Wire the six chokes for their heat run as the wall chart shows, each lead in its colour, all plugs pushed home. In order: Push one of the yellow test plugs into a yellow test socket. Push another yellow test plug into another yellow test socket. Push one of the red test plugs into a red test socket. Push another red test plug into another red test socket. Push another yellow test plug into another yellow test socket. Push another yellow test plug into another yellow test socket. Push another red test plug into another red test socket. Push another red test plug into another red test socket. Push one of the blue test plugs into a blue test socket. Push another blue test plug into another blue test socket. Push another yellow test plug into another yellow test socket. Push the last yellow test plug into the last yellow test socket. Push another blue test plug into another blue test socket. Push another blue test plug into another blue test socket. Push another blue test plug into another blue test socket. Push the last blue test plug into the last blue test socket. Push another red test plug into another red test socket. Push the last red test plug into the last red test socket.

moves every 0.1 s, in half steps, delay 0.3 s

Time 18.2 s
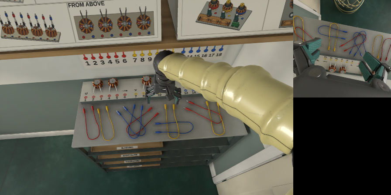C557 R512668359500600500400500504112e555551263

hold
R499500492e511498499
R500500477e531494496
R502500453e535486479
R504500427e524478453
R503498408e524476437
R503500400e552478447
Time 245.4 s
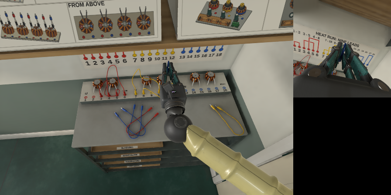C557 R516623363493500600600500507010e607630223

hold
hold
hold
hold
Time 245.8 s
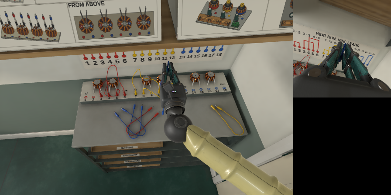C557 R516623363493500600600500507010e607630223

hold
hold
hold
hold
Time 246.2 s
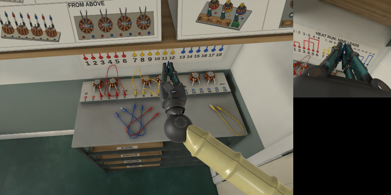C557 R516623363493500600600500507010e607630223

hold
hold
hold
hold
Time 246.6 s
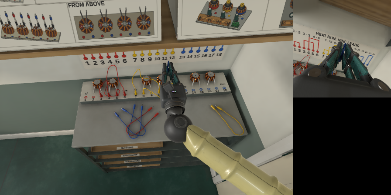C557 R516623363493500600600500507010e607630223

hold
hold
hold
hold
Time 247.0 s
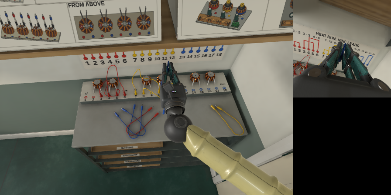C557 R516623363493500600600500507010e607630223

hold
hold
hold
hold
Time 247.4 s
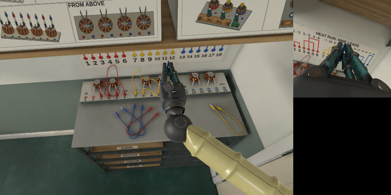C557 R516623363493500600600500507010e607630223

hold
hold
hold
hold
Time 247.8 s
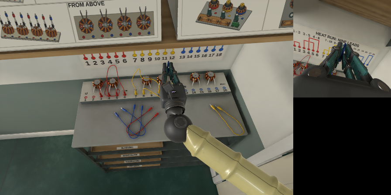C557 R516623363493500600600500507010e607630223

hold
hold
hold
hold
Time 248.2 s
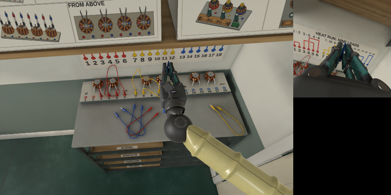C557 R516623363493500600600500507010e607630223

hold
hold
hold
hold
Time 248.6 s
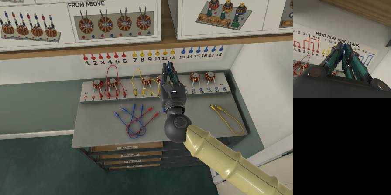C557 R516623363493500600600500507010e607630223

hold
hold
hold
hold
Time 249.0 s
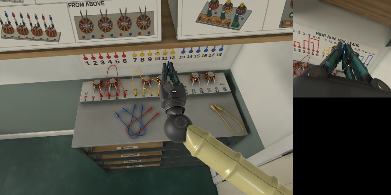C557 R516623363493500600600500507010e607630223

hold
hold
hold
hold
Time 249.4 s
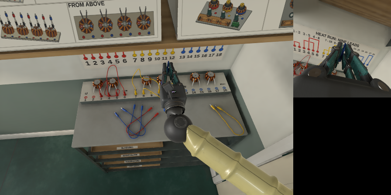C557 R516623363493500600600500507010e607630223

hold
hold
hold
hold
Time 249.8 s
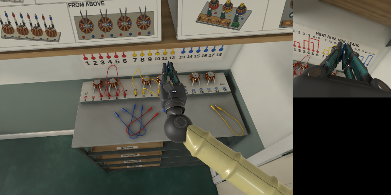C557 R516623363493500600600500507010e607630223

hold
hold
R513506493498500499500
R531518484493500499500
